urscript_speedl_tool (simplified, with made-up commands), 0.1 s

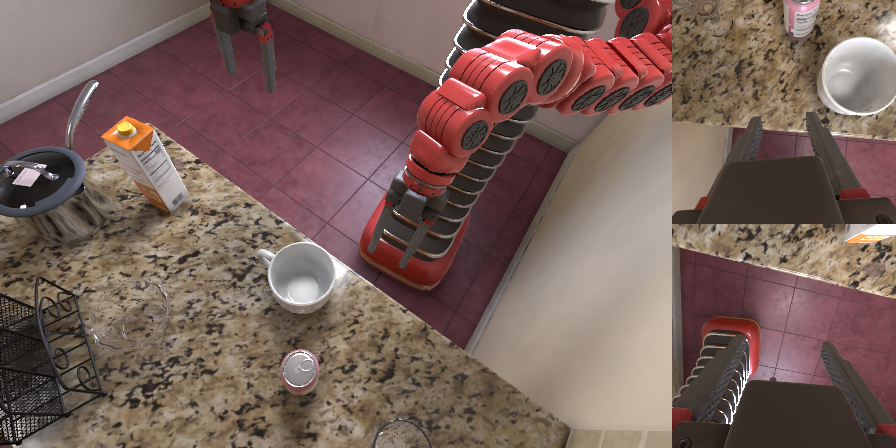R -134 407 555, 0 100 0, -86 0 50, 80. L 121 506 246, -21 91 -37, -88 -1 47, 46. Camera 1623, 5 86 51, 100 -6 0

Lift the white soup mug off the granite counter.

right: speedl(in_tool([0.000, 0.000, 0.000, 0.00, 0.00, 0.00]), a=5)
right: rq_move(0)
left: speedl(in_tool([-0.028, 0.074, 0.095, 0.03, 0.36, -0.11]), a=5)
left: rq_move(108)
